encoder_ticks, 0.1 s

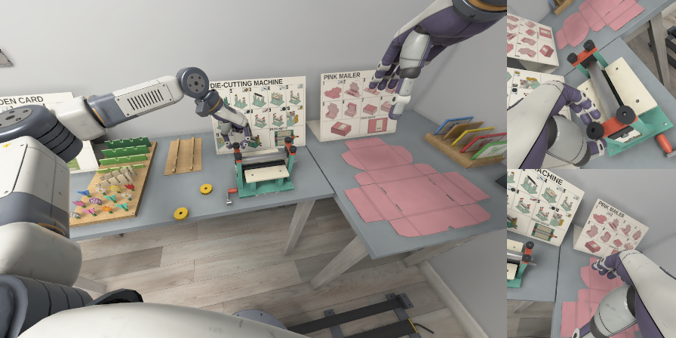R joints 123 42 -80 109 -90 98 -113, 481 -137 405, 0 0 -100, 100 0 0, 96, tips 15 -12 123, 21 106 124, 4 106 125, -13 107 122, -28 104 102. L joints 92 51 -87 93 107 -63 -23, 571 180 168, -5 2 -100, -44 90 4, 27, tips 16 -25 125, 24 -67 125, 6 -67 125, -10 -42 58, -22 -40 54. Torso joints 628. Base. Camera 128 18 540, 67 16 -72, 23 -97 0
3449,2523,1143,3291,1022,3167,765,96,15,-12,123,21,106,124,4,106,125,-13,107,122,-28,104,102,3098,2629,1061,3110,3264,1326,1781,27,16,-25,125,24,-67,125,6,-67,125,-10,-42,58,-22,-40,54,628,0,0,2048

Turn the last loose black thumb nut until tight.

3444,2525,1140,3298,1018,3163,770,96,15,-12,123,21,106,124,4,106,125,-13,107,122,-28,104,102,3087,2634,1063,3089,3254,1348,1769,27,15,-26,125,23,-68,125,6,-66,125,-10,-41,63,-22,-40,56,633,0,0,2048
